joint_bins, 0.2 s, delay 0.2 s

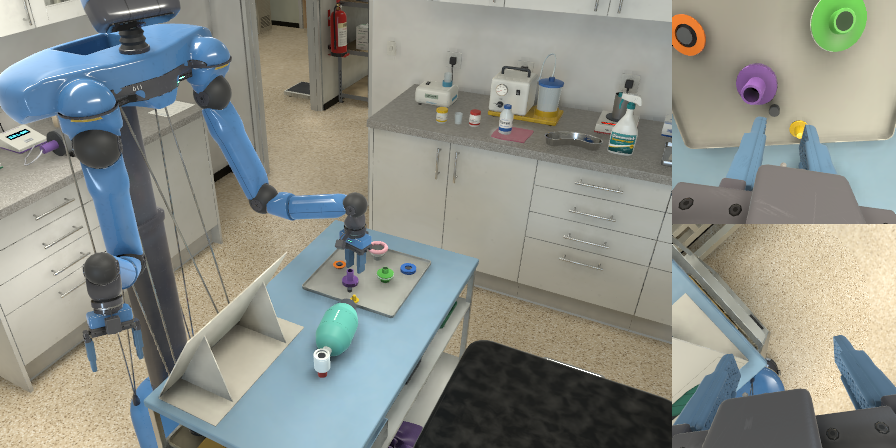R joints 48 -7 137 0 -109 -20, 306 -468 213, 23 -25 -94, -49 -87 12, 94. L joints 7 18 87 0 -105 71, 539 269 103, 0 1 -100, 98 -21 0, 35. Torso joints 802. Base. Camera 1307 -1092 1222, -45 73 -52, 86 51 -2

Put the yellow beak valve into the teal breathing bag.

128 128 128 128 128 128 255 128 128 128 128 128 128 95 128 132 115 125
